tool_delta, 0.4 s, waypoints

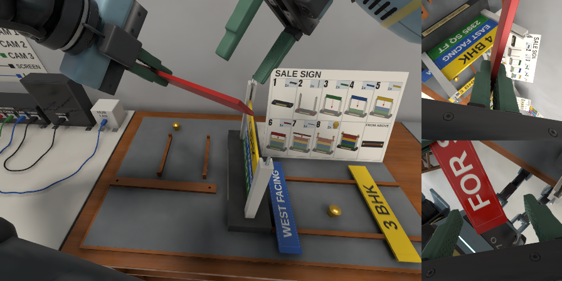R 49 117 262, -51 80 -32, 69 60 40, 76. L -81 153 295, 49 71 50, 42 -70 58, 5. Base. Head 15 46. Camera 560, 0 72 69, 100 0 0

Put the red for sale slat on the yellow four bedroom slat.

R417563453473518527500 L474519539510526441495 B500500500
